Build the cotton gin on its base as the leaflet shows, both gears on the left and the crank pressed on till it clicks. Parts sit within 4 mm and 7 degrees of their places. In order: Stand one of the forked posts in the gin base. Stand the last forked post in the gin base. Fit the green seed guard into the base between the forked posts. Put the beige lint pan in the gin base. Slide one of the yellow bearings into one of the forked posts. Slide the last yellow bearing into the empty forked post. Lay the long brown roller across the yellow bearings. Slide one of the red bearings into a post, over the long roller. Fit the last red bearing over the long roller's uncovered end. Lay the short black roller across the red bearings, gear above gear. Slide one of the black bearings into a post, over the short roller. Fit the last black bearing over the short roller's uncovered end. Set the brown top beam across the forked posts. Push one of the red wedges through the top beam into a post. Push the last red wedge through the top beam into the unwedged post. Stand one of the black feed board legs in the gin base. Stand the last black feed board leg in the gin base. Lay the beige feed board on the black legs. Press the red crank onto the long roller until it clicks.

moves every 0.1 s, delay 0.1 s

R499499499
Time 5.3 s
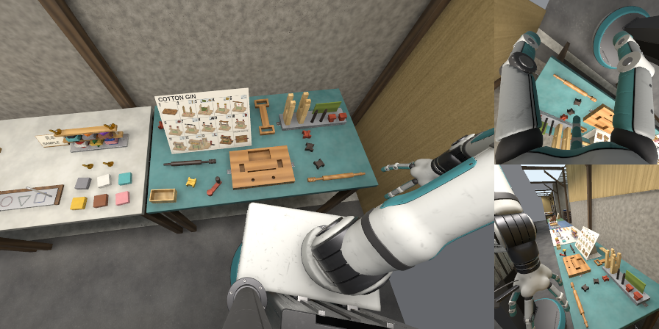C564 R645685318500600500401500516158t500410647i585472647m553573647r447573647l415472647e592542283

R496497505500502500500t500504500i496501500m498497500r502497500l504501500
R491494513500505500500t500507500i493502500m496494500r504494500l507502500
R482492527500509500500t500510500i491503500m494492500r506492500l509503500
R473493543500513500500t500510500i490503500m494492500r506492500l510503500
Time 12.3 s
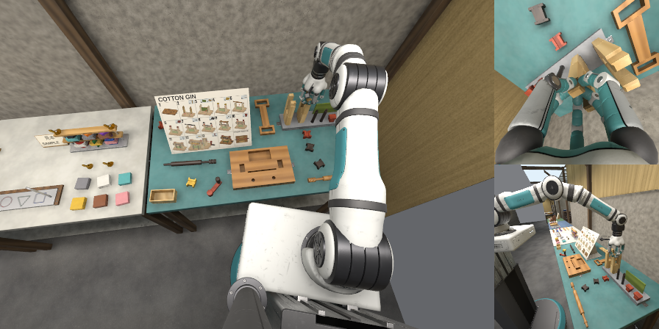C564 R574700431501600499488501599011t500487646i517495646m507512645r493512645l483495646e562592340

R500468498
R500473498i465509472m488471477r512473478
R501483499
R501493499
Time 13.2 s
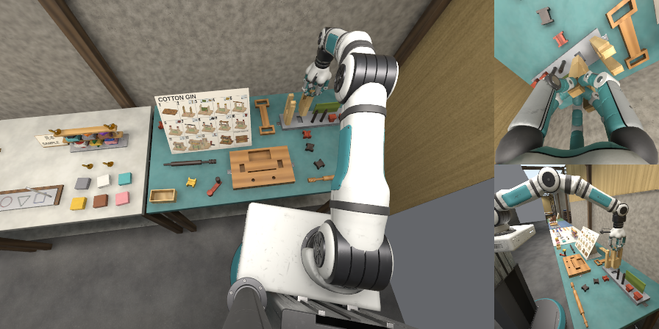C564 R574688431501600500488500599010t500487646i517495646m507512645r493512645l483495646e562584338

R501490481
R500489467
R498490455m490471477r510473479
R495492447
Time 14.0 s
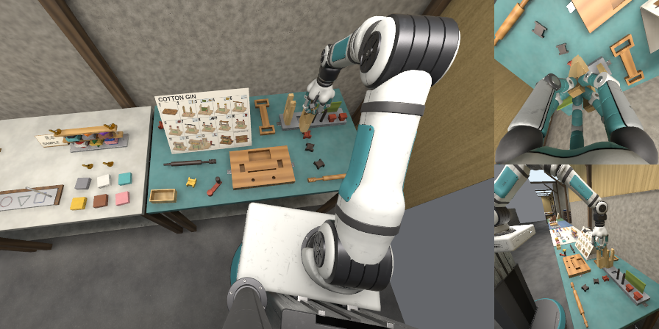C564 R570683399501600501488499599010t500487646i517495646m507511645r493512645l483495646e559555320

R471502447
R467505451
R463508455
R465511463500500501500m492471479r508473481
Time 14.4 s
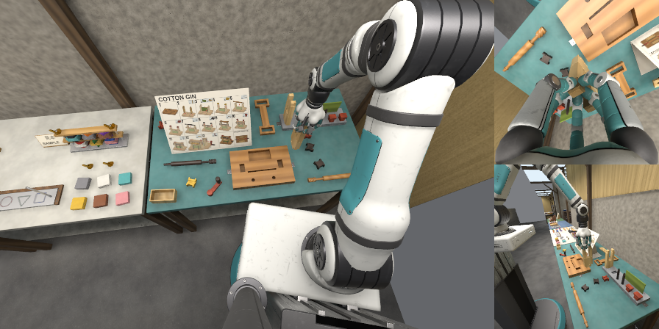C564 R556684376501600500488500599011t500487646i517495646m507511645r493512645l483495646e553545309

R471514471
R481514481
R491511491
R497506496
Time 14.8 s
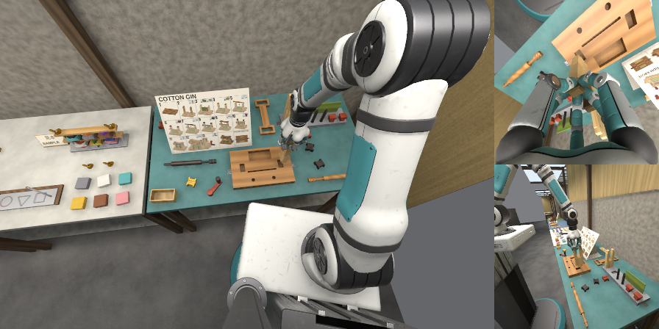C564 R543690364500600501488499599011t500487646i517495646m507511645r493512645l483495646e548543307

R500502498
R500500498r507473482
hold
Rm493471480r506473482
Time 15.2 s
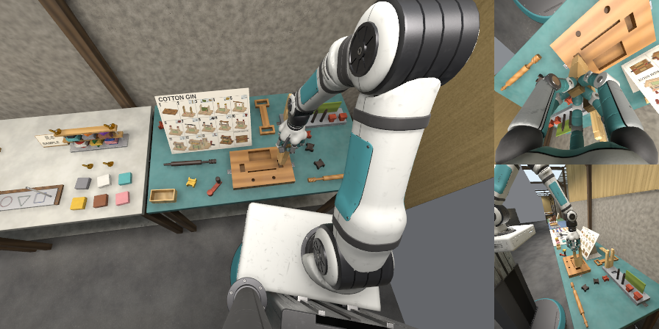C564 R542693363500600500488500599011t500487646i517495646m507511645r493512645l483495646e547544308

hold
hold
R501503496499501499500
R501507494498502499500
R501508496498501499500
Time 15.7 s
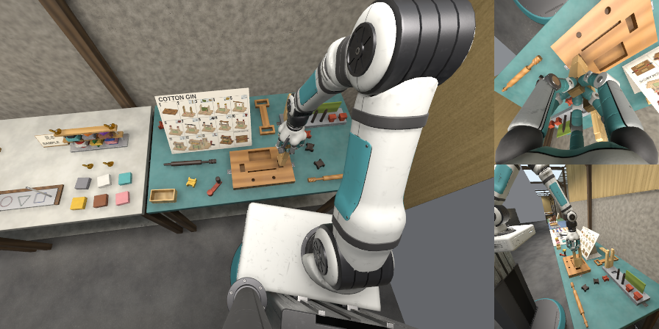C564 R542694362501600499489501599011t500487646i517495646m507511645r493512645l483495646e547544309

R501508498i464509471m494471480r505473482
R501510498
R501511499
R501510499
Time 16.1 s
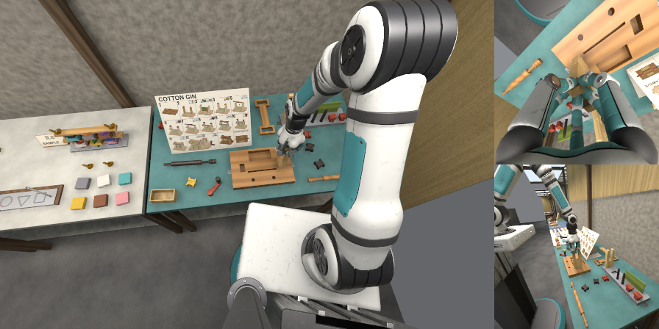C564 R542698361502600497490503599011t500487646i517495646m507511645r493512645l483495646e546547312

R501508499
Ri464509472m495471481r505473483
hold
hold
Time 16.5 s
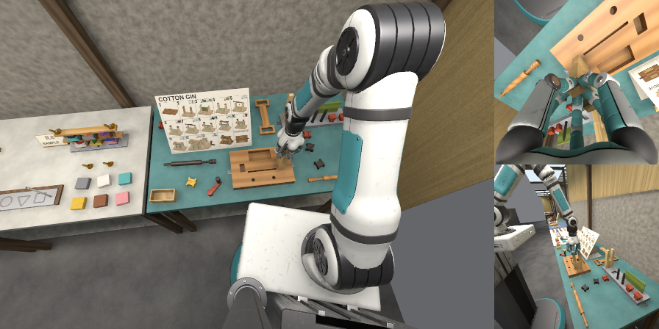C564 R542702361502600497490503599011t500487646i517495646m507511645r493512645l483495646e546549315

hold
R501499499t500521486i471507480m493478485r507480487l529508479
Rt500507496i489502495m498492497r501493497l511503495
Rt500499500i500500501m501500500r499500500l500500501
Ri501500500m501500500r499500500l499500500
Rt500500499m501500499r499500499
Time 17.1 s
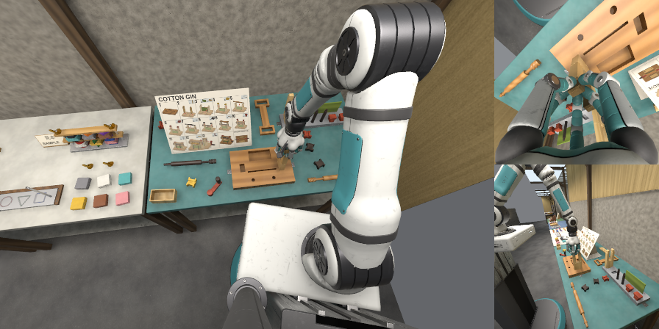C564 R542702361502600498490503599014t500485647i518494648m508513646r492513646l482495648e546549315

Rt500500499m501500499r499500499
Rt500498500i502499499m502502500r498502500l498499499
Rt500492500i506498499m505505500r495506500l494498499
Rt500490500i508497499m507508501r493508501l492497499
Rt500493500i505498500m505506501r495505501l494497500
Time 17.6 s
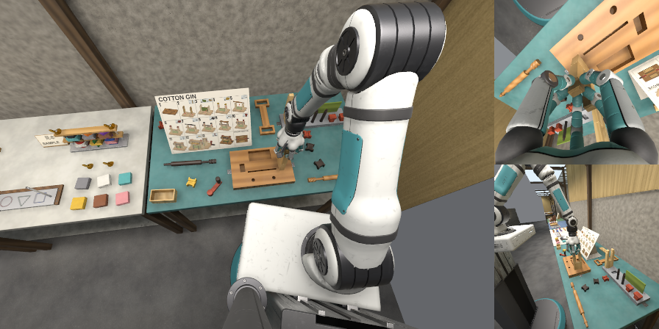C564 R542702362502600498490502599020t500482647i521493647m510515646r490515645l479494647e546549315

Ri501499500m503503501l498499500
Ri498500500l501500500
Ri498501500l502501500
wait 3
R500489499
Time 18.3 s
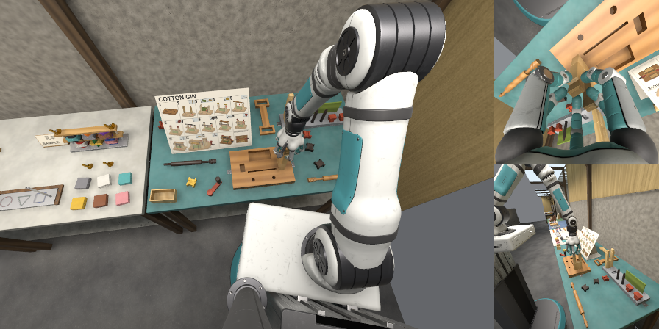C564 R542702362502600498490503599034t500475647i524492646m515520647r485520646l476492646e546549315

R501478499
R502468502
R503465509
R506471528
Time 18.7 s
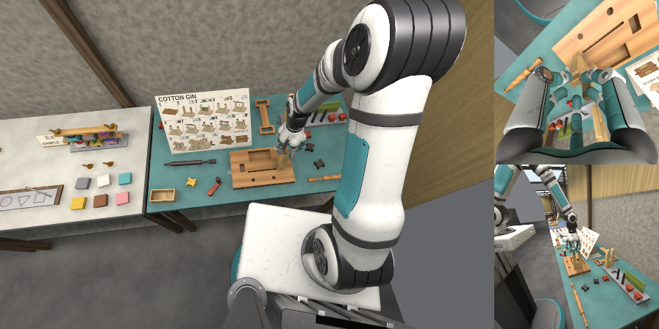C564 R543693362502600498490502599034t500475647i524492646m515520647r485520646l476493646e547545309

R510481546
R513491557500500501500
R514496559501499501500
R513499559
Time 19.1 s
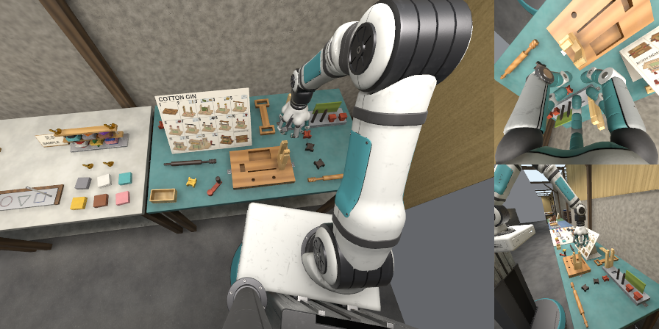C564 R546684381501600498489503599034t500475647i524492646m515520647r485520646l476493646e549547313

R513501559
R513503559502500500500
R513504558
R511505551
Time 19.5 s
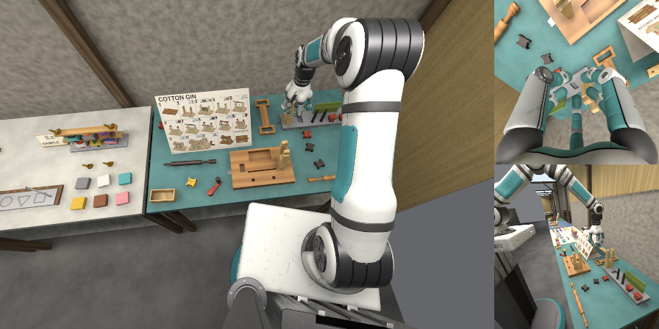C564 R552685407501600498489502599034t500475647i524492646m515520647r485520646l476493646e551562326

R509504542502499500500
R507502528
R505501516
R502500507
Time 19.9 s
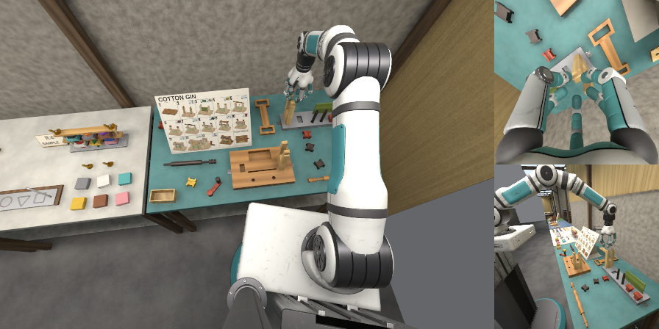C564 R555687426501600499488501599034t500475647i524492646m515520647r485520646l476493646e553578335

R501499502
hold
R501499499
hold
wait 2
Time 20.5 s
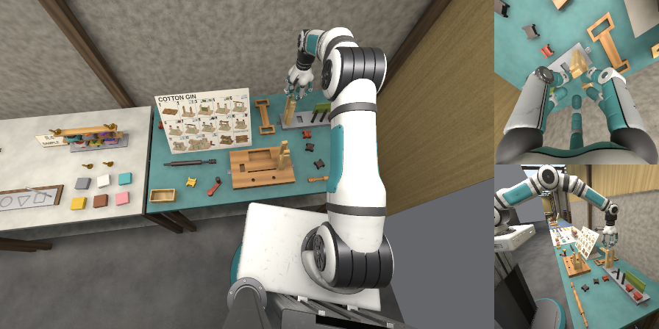C564 R556688429501600500488500599034t500475647i524492646m515520647r485520646l476493646e553580337

hold
R501508499500501501500
R500519499
R500526499
R500525499
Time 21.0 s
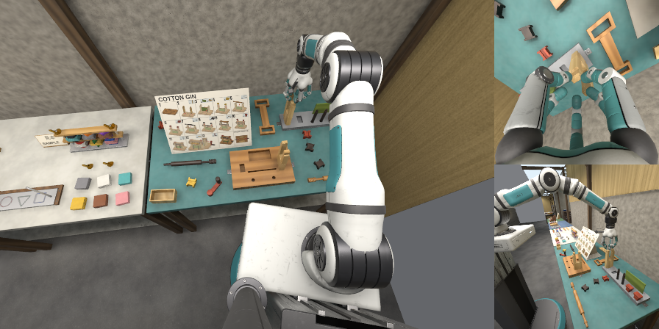C564 R556694429500600500489500599034t500475647i524492646m515520647r485520646l476493646e553583338

R501519499
R501512498
hold
hold
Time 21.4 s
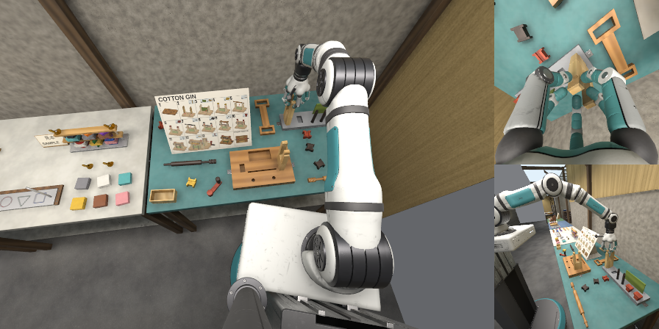C564 R556701429500600500489500599034t500475647i524492646m515520647r485520646l476493646e553588340

R501499499
hold
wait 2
Rt500504500i497501500m498497500r502497500l503500500
Rt500505500i496501500m497496500r502496500l504501500
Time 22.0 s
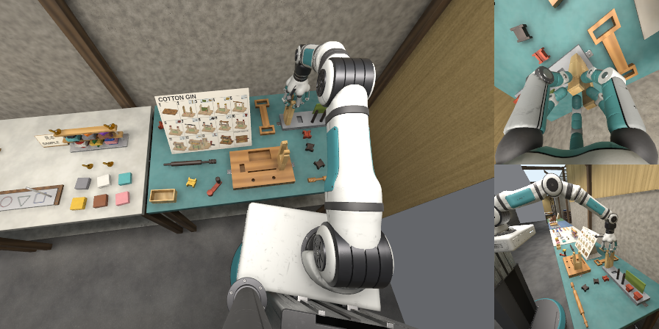C564 R556702429500600500489500599034t500475647i524492646m515520647r485520646l476493646e554588340

Rt500505500i496501500m497496500r503496500
Rt500505500i496501500m497496500r503496500l504501500
Rt500505500i496501500m497496500r503496500l504501500
Rt500505500i495502500m496495500r503496500l504501500
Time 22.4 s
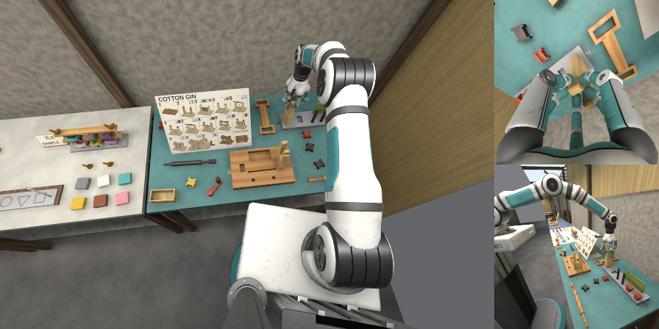C564 R556702429500600500489500599024t500481647i520494646m512516647r488517647l480493646e554588340

Rt500505500i499500500m496495500r503496500l499500500
Rt500501500m496495500r503496500l499500500
Rt500502499i498500499m499498499r501499499l502500499
Rt500511494i484505492m491487491r508488492l516505493
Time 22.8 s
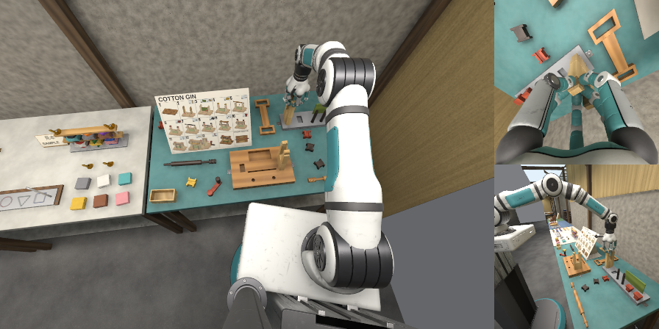C564 R556701429500600500489500599015t500484648i519494647m509513648r491513647l480494647e554588340

Rt500521486i472509481m485478480r515479481l528509482
Rt500527481i465512472m480471471r519472473l534511474
Ri466510473r517473475l534509474
Rt500525483m483472473
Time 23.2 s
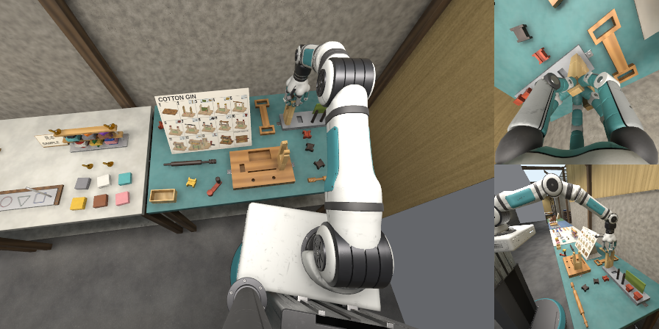C564 R556702429500600500489500599010t500486646i516496646m506511646r494511645l483496646e554588340

hold
Rl533508475
hold
R501494499
R501486499
R501477499m484471474r515473477
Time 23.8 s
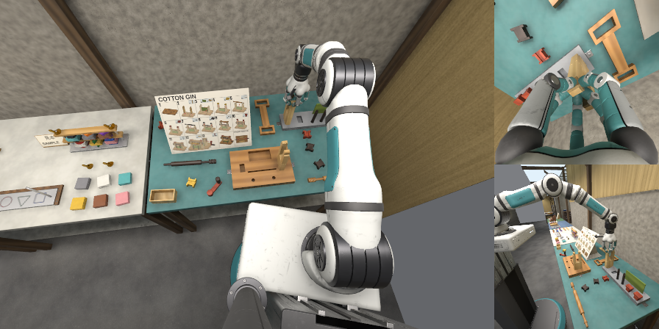C564 R556702429500600500489500599010t500486646i516496646m506511646r494511645l483496646e554588340

R501468498
R501469498
R501478499
R501489499t500525482i466509474m485471474l534507474
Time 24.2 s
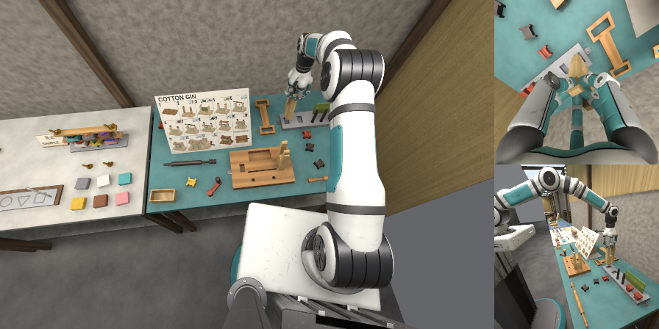C564 R556690429500600500489500599010t500486646i516496646m506511646r494511645l483495646e553581337

R500495499
hold
hold
Rr514474477
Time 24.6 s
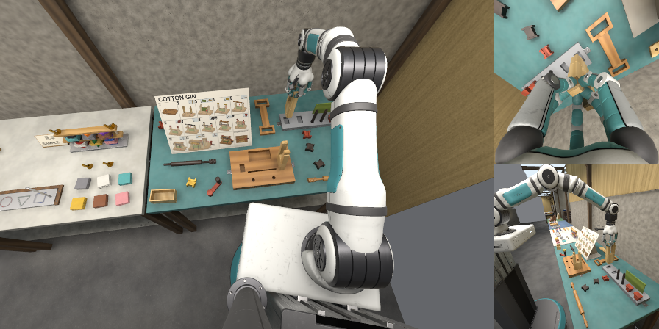C564 R555687429500600500489500599009t500486646i516496646m506510646r494511645l483495646e553580336

hold
R501497498
R499488495
R495478489500501500500m486471475r513474478
R487467475500503500500
R480461461500504500500
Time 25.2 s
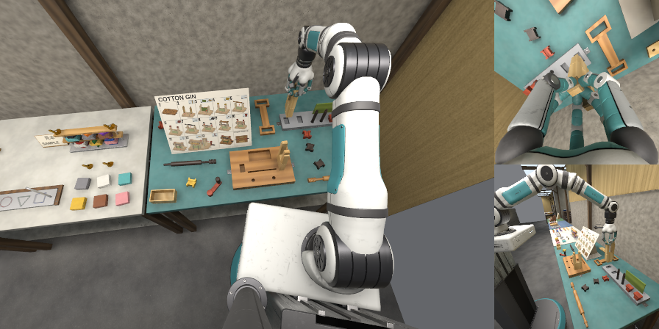C564 R554683427500600500489500599009t500486646i516496646m506510646r494511645l483495646e553575334

R476460453500504500500
R474464450500505500500
R473468449500505500500
R473470448499505501500i465508473m487471475r512474479l534508473
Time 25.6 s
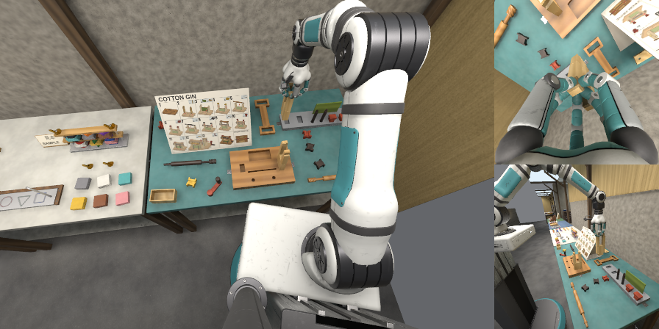C564 R544666408500600501496499600010t500486646i516496646m506510646r494511645l483495646e548553319

R472472447499506501500
R472475447499506500500
R474480451499505500500
R478485458499504500500
